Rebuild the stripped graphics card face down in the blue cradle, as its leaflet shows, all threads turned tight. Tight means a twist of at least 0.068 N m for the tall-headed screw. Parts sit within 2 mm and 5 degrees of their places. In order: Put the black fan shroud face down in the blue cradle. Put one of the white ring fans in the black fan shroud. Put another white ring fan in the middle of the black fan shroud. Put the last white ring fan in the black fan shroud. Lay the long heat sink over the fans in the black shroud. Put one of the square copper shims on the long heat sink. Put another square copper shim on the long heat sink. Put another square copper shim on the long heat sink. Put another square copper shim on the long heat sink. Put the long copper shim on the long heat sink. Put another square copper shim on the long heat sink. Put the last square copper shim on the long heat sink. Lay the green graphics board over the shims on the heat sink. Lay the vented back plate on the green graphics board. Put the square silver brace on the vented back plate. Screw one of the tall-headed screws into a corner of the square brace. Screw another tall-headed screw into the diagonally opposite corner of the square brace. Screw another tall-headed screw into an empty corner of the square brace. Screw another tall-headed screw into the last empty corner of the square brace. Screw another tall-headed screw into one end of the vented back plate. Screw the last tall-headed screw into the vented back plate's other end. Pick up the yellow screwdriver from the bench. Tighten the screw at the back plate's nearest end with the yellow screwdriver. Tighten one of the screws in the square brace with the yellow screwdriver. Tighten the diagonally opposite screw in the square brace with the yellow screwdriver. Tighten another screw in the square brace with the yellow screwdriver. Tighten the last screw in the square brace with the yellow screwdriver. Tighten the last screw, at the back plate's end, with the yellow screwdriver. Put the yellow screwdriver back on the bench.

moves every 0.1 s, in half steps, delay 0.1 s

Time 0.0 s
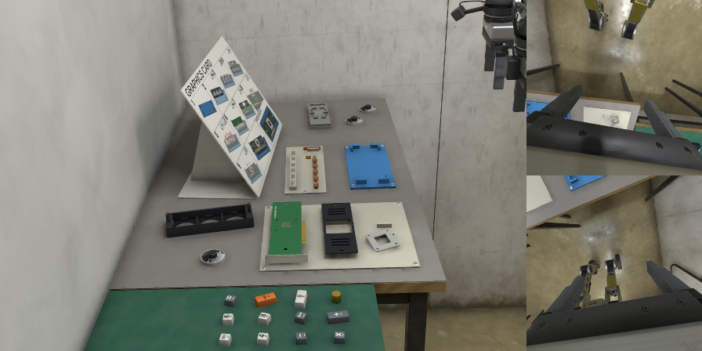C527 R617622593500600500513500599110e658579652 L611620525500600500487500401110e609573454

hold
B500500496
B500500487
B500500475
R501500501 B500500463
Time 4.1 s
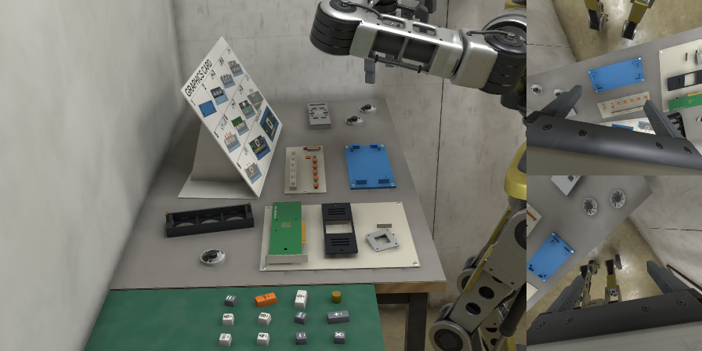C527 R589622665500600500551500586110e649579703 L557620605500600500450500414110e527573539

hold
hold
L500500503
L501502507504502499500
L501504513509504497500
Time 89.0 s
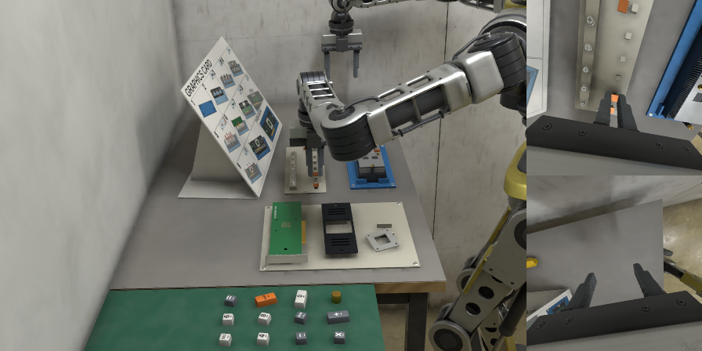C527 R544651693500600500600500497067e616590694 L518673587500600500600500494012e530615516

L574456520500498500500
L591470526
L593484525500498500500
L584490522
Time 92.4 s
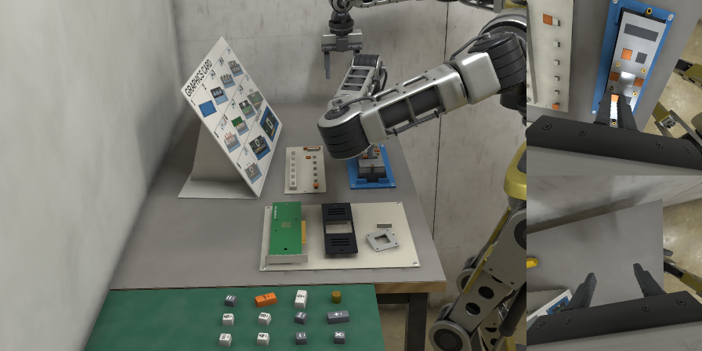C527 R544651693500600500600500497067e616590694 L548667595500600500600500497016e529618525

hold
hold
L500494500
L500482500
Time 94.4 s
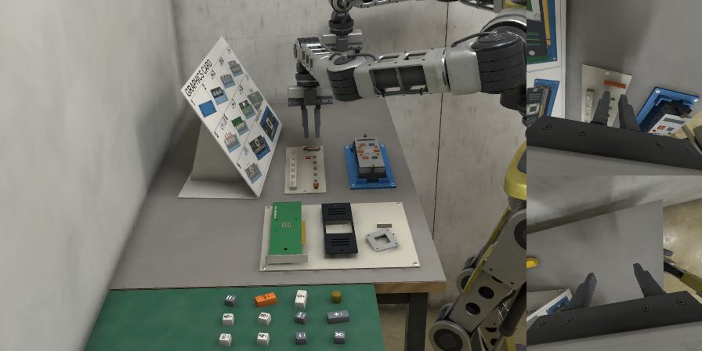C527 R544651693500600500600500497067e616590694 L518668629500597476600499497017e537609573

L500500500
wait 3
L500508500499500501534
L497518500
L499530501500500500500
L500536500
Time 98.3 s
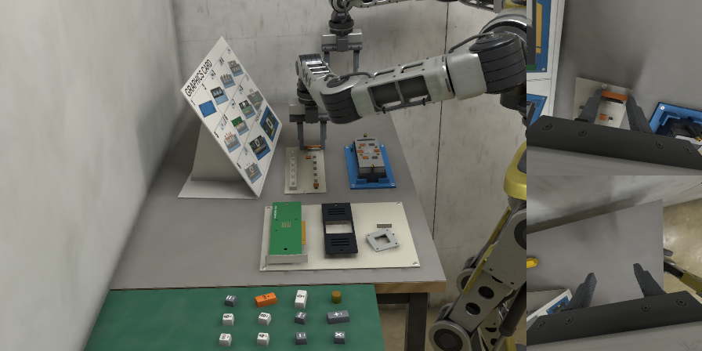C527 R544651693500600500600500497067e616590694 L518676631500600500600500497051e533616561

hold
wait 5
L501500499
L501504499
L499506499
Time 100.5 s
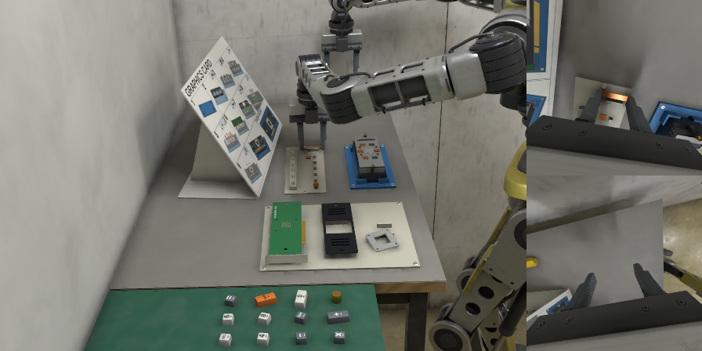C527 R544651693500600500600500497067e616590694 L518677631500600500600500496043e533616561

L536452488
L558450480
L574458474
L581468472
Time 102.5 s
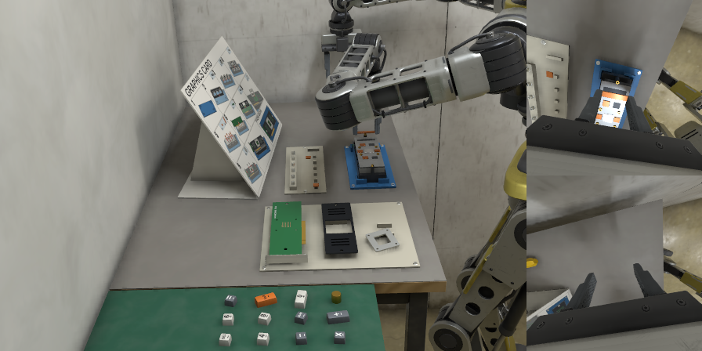C527 R544651693500600500600500497067e616590694 L551663620500600500600500496043e530616552

L500522500
L500512500
L500504500
hold
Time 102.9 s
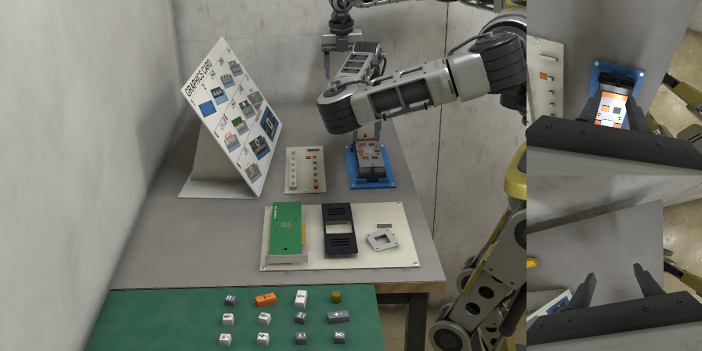C527 R544651693500600500600500497067e616590694 L551667619500600500600500497043e530618551

hold
hold
L500500500500500500510
L500500500500500500505
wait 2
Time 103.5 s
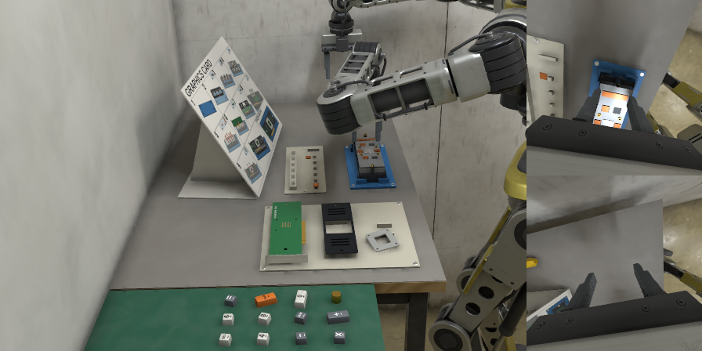C527 R544651693500600500600500497067e616590694 L551667619500600500600500496048e530618551

L500492500
L500476500
L489468486
L467470460
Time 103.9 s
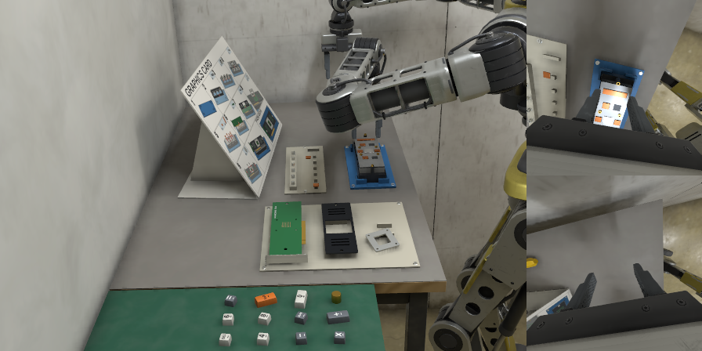C527 R544651693500600500600500497067e616590694 L551664619500600500600500496048e530617551

L446482438
L438498426
L437510422500502500500
L437514422
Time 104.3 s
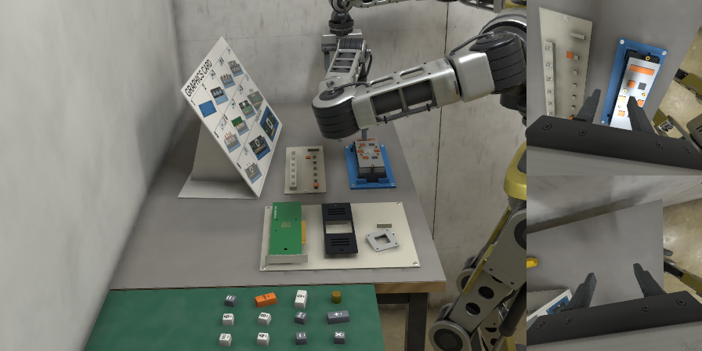C527 R544651693500600500600500497067e616590694 L540661605500600500600500496048e527614537

L435514421
L435514421
L440512428
L446512438500502500500
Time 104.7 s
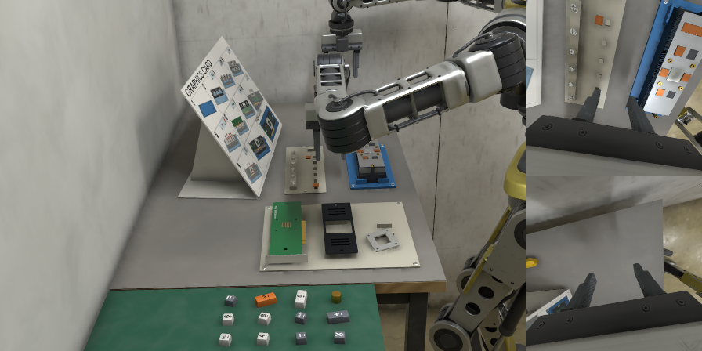C527 R544651693500600500600500497067e616590694 L526664588500600500600500496048e529612518

L459510451
L474506467
L486502483
hold
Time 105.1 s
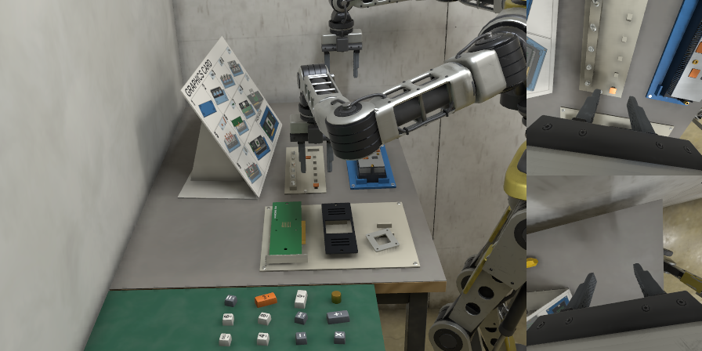C527 R544651693500600500600500497067e616590694 L518666579500600500600500495048e531611508

hold
hold
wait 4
L500508500500498500472
L500518500
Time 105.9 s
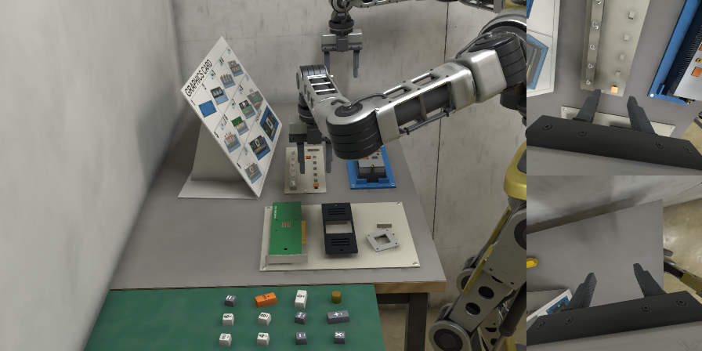C527 R544651693500600500600500497067e616590694 L518666578500600500600500495048e531610508

L500522500500498500500
L501520499
L500520500
L499522499
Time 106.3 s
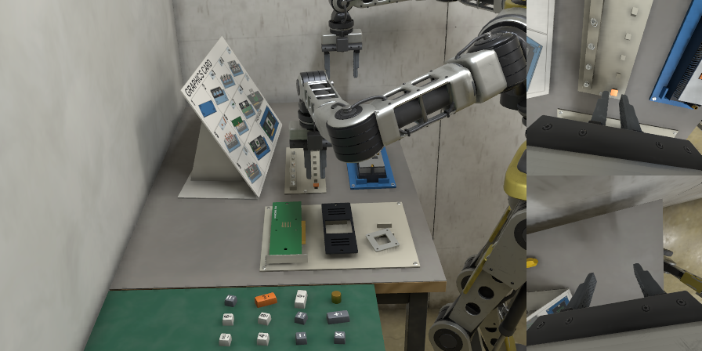C527 R544651693500600500600500497067e616590694 L518670578500600500600500496020e532612508

L500522500
L500518500
L500510500
hold
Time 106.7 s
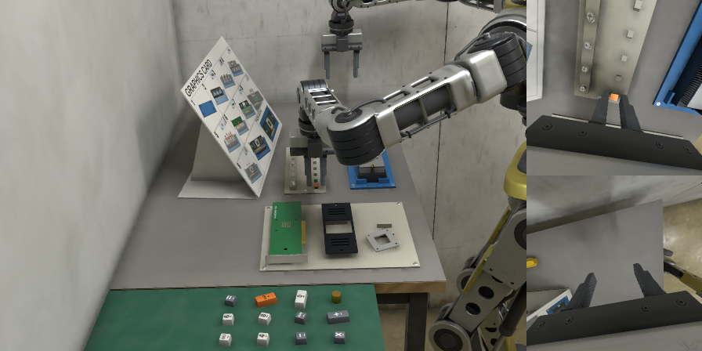C527 R544651693500600500600500497067e616590694 L518675578500600500600500496020e532614508

hold
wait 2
L500500500500500500480
hold
hold
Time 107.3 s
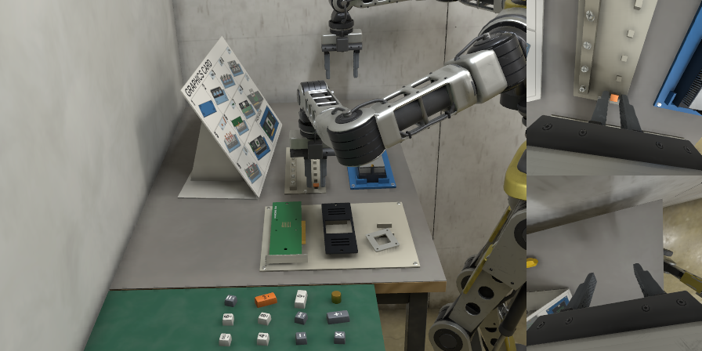C527 R544651693500600500600500497067e616590694 L518675578500600500600500496020e532614508

hold
L500492500
L500478500
L512466513
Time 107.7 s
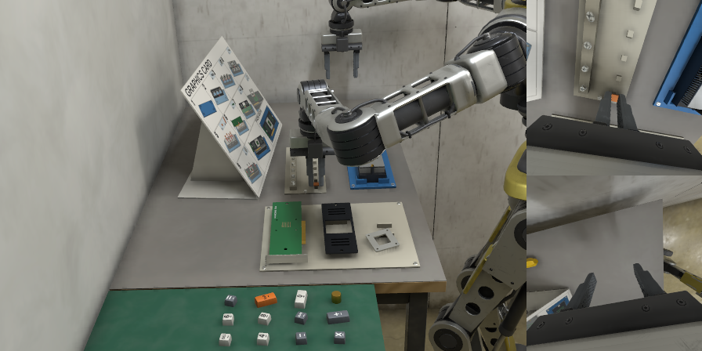C527 R544651693500600500600500497067e616590694 L518674578500600500600500496012e532614508

L535458533
L554462551
L564472561
L571480565
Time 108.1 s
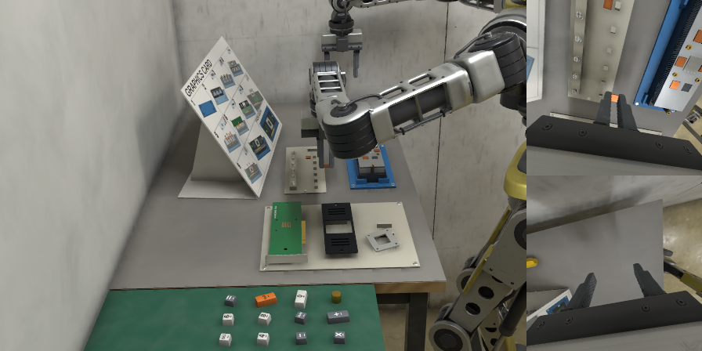C527 R544651693500600500600500497067e616590694 L526666586500600500600500496012e530612513

L572484567
L570484568
L569486567501498499500
L565490562
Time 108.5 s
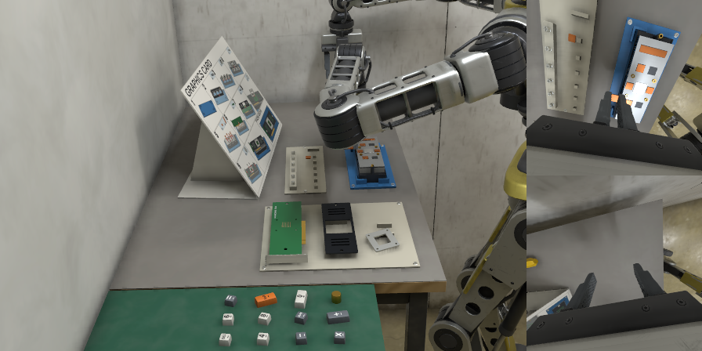C527 R544651693500600500600500497067e616590694 L540662599500600500600500496012e528615529

L557496554
L543500539
L528500526
L515500513
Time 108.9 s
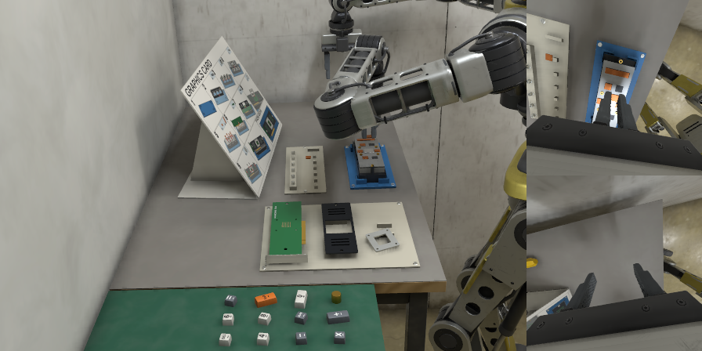C527 R544651693500600500600500497067e616590694 L553661611500600500600500497012e528617543

hold
hold
L500500500
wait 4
L500514500
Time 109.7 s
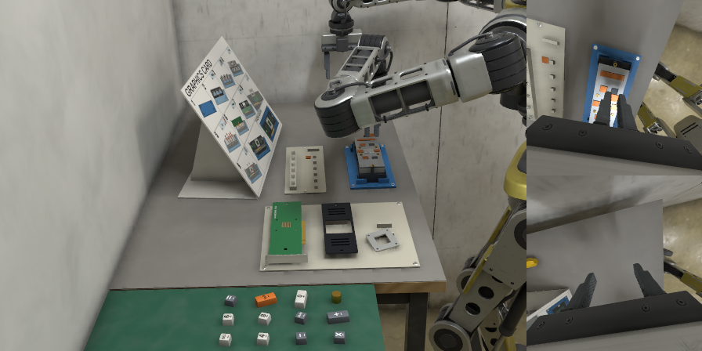C527 R544651693500600500600500497067e616590694 L554661613500600501600500497012e529617545

L501524501499502501500
L500526500
L500522500500500500500
L500514500
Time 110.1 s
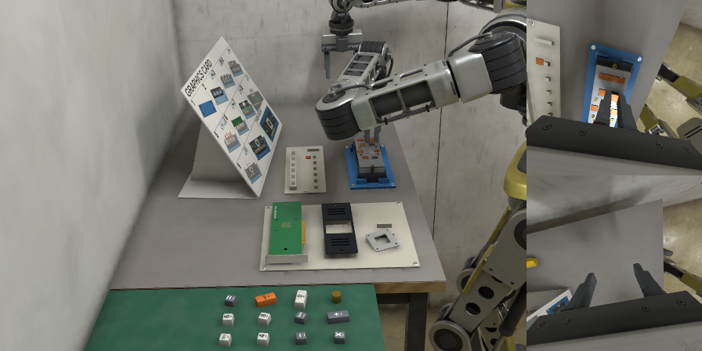C527 R544651693500600500600500497067e616590694 L554666613500600500600500496012e529618546

hold
hold
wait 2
L500498500500500500510
L500498500500500500505
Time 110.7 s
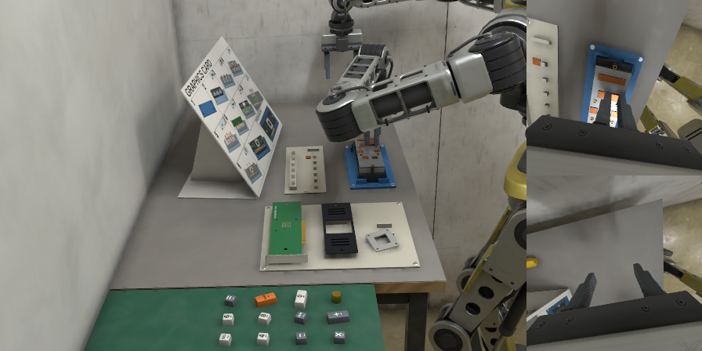C527 R544651693500600500600500497067e616590694 L554667613500600500600500497014e530619545

L500500500
hold
L500492500
L500476500
L494466503500508500500
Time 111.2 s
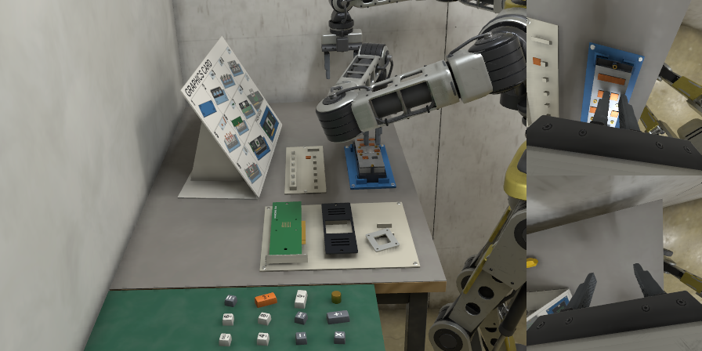C527 R544651693500600500600500497067e616590694 L554666613500600500600500497017e530619545

L483468502500520500500
L473478504500528500500
L469494505500532500500
L469504505500536500500
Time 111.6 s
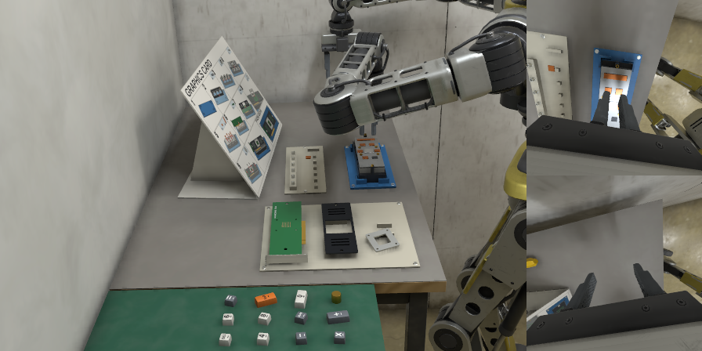C527 R544651693500600500600500497067e616590694 L551660613500600500599500484017e528615545

L469508505500536500500
L469508505500536500500
L469508505500536500500
L469506505500536500500
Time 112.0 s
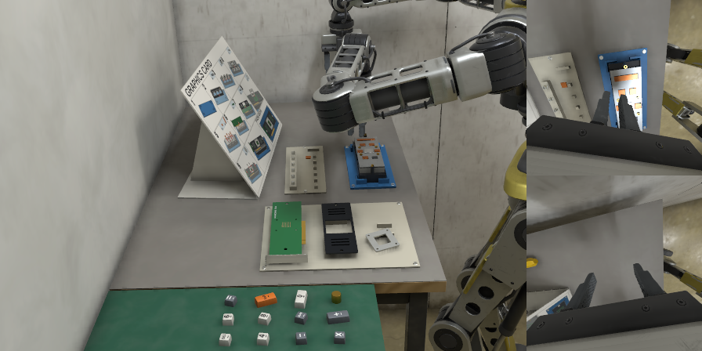C527 R544651693500600500600500497067e616590694 L544661614500600500591500458017e528613544

L469506505500536500500
L469508505500534500500
L469508505500534500500
L467506506501536501500
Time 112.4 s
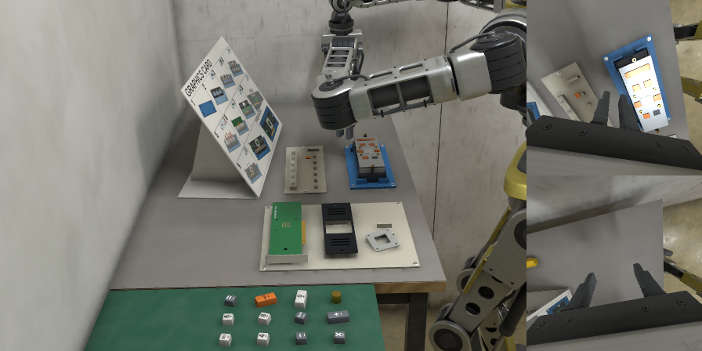C527 R544651693500600500600500497067e616590694 L537663615501600500576499435017e527612544

L469506505501536501500
L469508505500536500500
L469508505500536500500
L470506506500536500500
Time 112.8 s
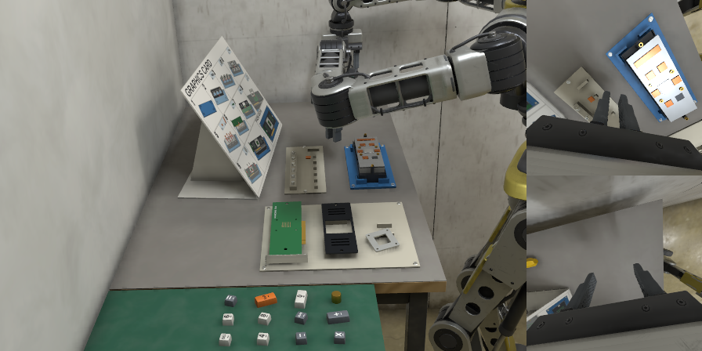C527 R544651693500600500600500497067e616590694 L530664617501600500556500417017e527611544

L469506505499536501500
L469508505501536501500
L469508505501536501500
L469506505500534500500
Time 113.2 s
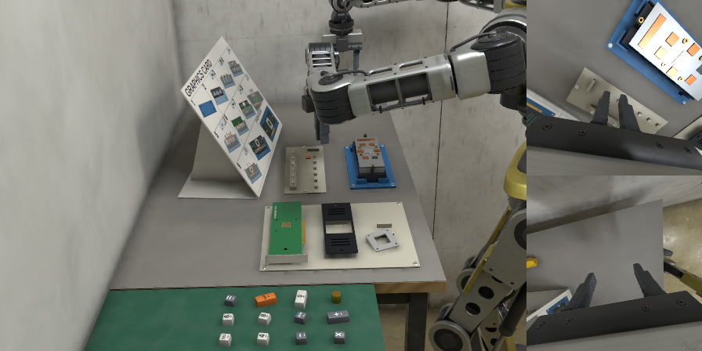C527 R544651693500600500600500497067e616590694 L523666618500600500531500405017e527610546

L469506505500534500500
L472508505500534500500
L474506505500530500500
L480504505500522500500
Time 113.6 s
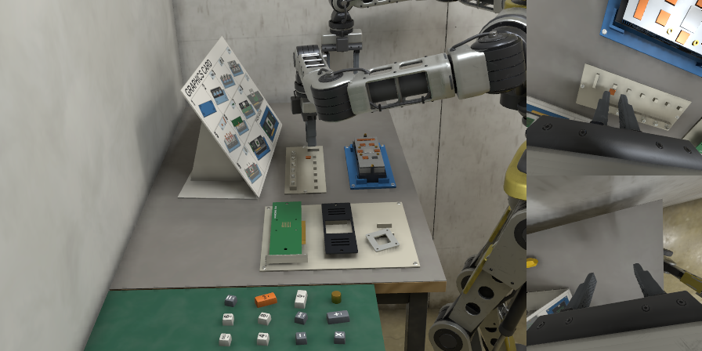C527 R544651693500600500600500497067e616590694 L517667619500600500505500400017e527609547

L487502501500514500500
L493502501499508501500
L497500500
L500500500501500501500
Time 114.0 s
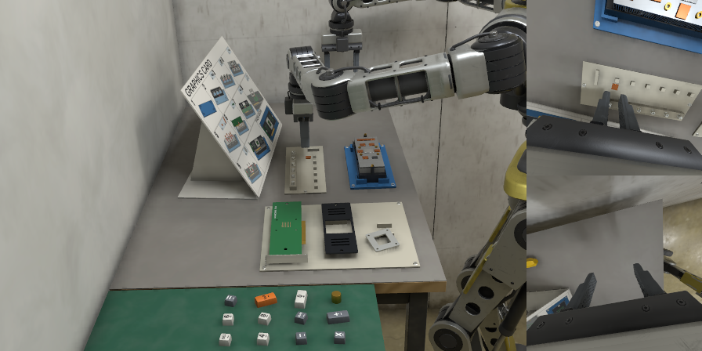C527 R544651693500600500600500497067e616590694 L513668619501600500493500400017e527609549

hold
hold
hold
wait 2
L500508500500498500503
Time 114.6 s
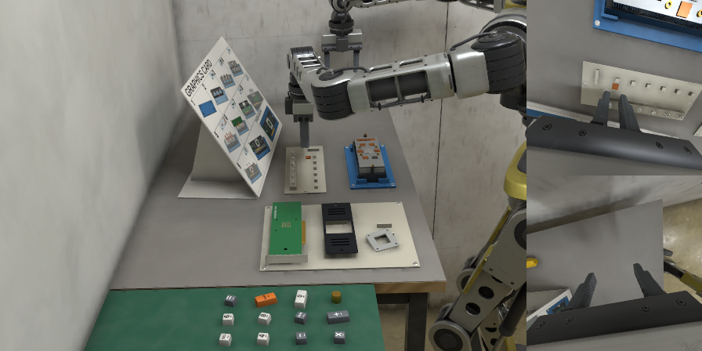C527 R544651693500600500600500497067e616590694 L513668619500600500493500400017e527609549

L500516500500496500500
L500520500499496499500
L500520500499496499500
L500522500500498500500
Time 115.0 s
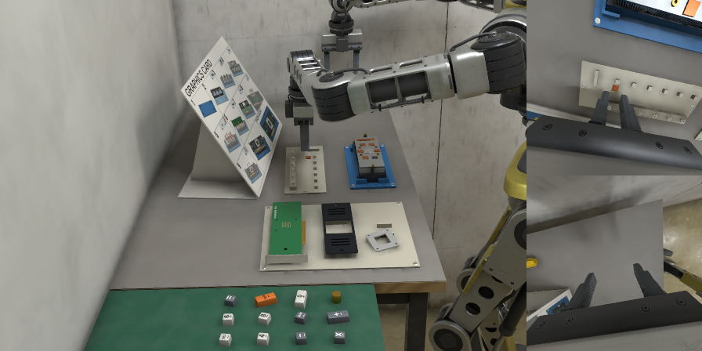C527 R544651693500600500600500497067e616590694 L513671619500600500495500400020e528610549

L500522500
L500520500
L500518500
L500512500
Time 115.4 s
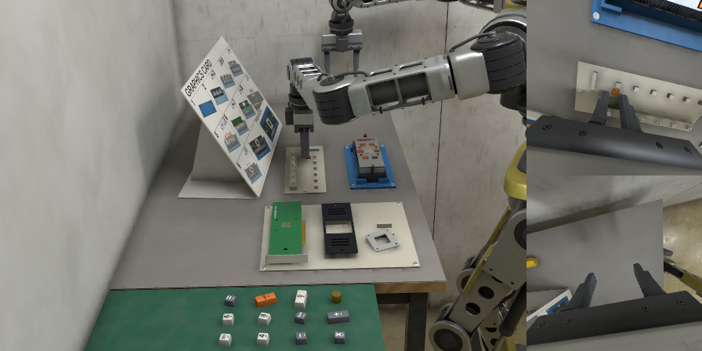C527 R544651693500600500600500497067e616590694 L513675619500600500496500400020e528612549

hold
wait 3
L500498500500500500480
hold
L500500500
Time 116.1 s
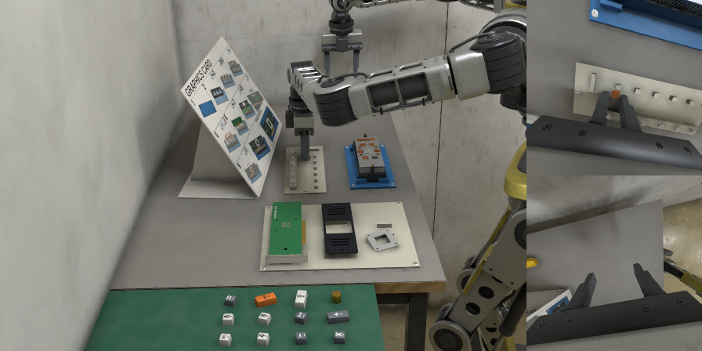C527 R544651693500600500600500497067e616590694 L513677619500600500496500400020e528613549

hold
L501492499
L503474497
L519460488
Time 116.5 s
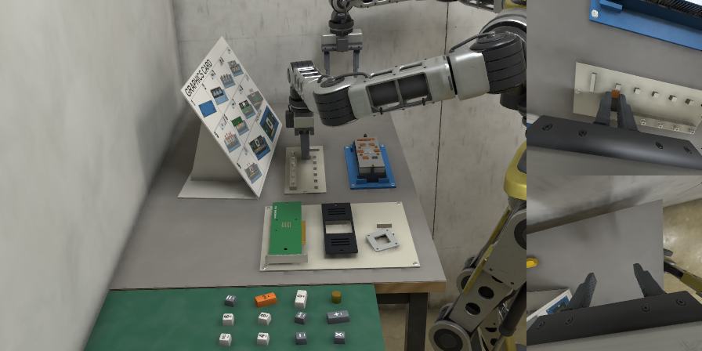C527 R544651693500600500600500497067e616590694 L514676619500600500496500400012e528613549

L549456470
L572458454
L583466445
L589474443
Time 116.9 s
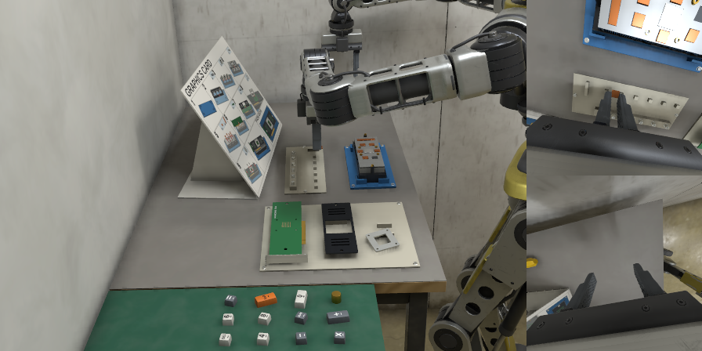C527 R544651693500600500600500497067e616590694 L523667613500600500496500400012e526609541

L591478441
L586482445
L578490451
L560496462
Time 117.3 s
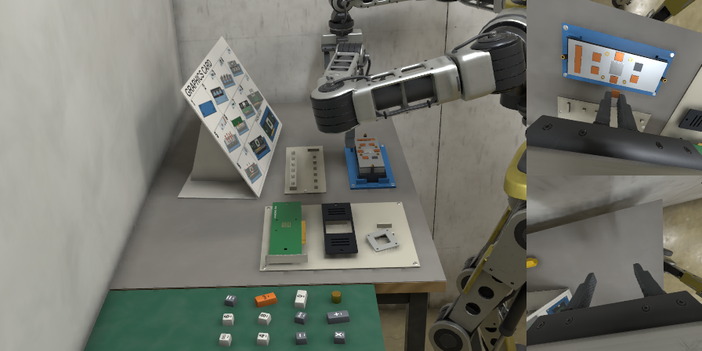C527 R544651693500600500600500497067e616590694 L542662601499600500496500400012e526609531

L540498473
L523500486
hold
hold
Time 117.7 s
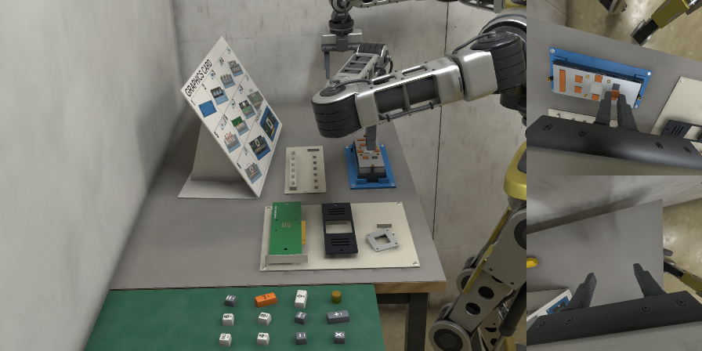C527 R544651693500600500600500497067e616590694 L551661595500600500496500400012e526609527

hold
L500500500
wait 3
L499512499
L499524499
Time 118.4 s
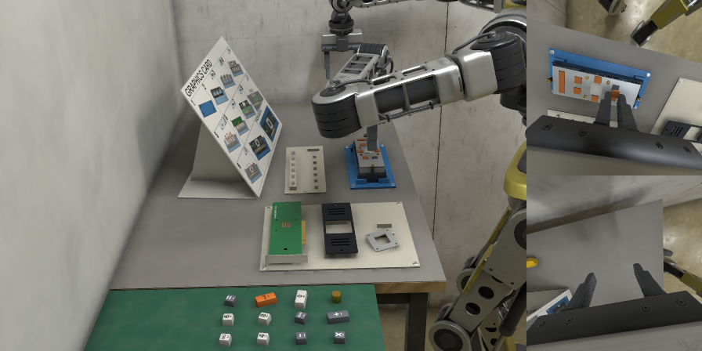C527 R544651693500600500600500497067e616590694 L552661595500600500496500400012e526609528

L499528499
L499522501
L500512500
hold
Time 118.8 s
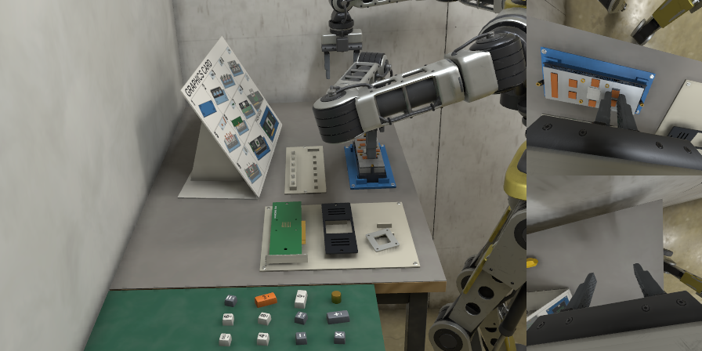C527 R544651693500600500600500497067e616590694 L551667595500600500496500400012e527612527

hold
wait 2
L500500500501500499500
L503500500500500497500
hold
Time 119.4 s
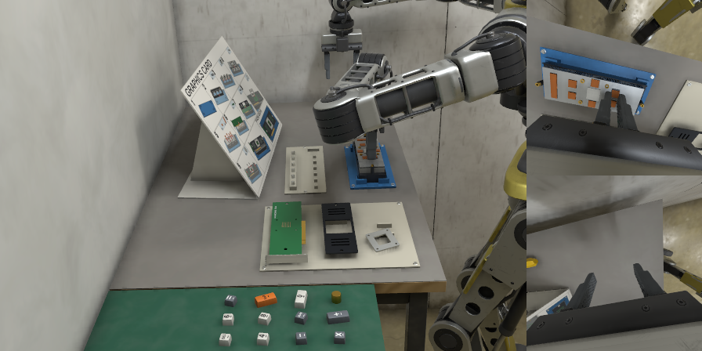C527 R544651693500600500600500497067e616590694 L551667595501600500496500400012e527612527

hold
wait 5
L500500500500500500510
L500500500500500500505
hold
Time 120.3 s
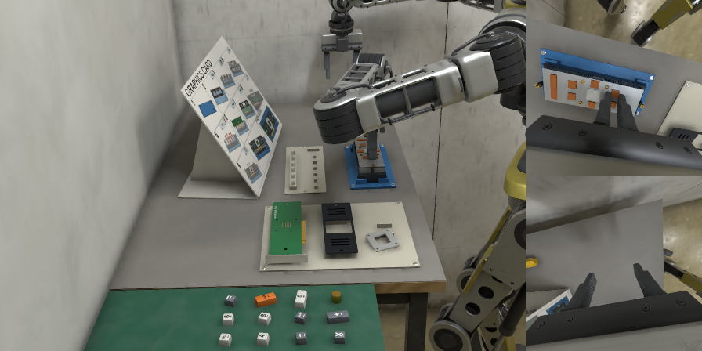C527 R544651693500600500600500497067e616590694 L552667595502600500496500400022e527612527

hold
L500494500
L497484500
L490472501
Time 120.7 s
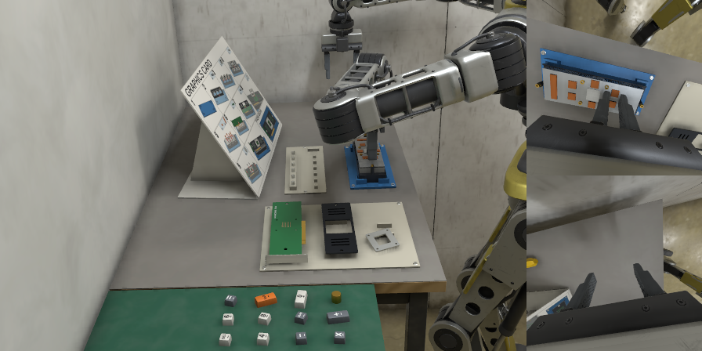C527 R544651693500600500600500497067e616590694 L552666595502600500496500400017e527612527

L480464500
L476468501
L482478501
L489488500
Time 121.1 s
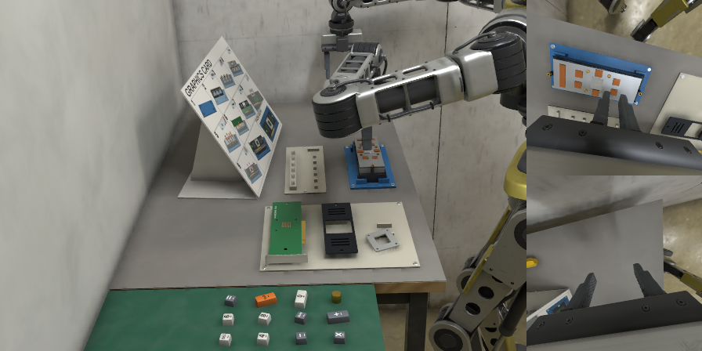C527 R544651693500600500600500497067e616590694 L548660595501600500496500400017e526608526

hold
hold
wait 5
L494500494500494500540
L488500484500486500540
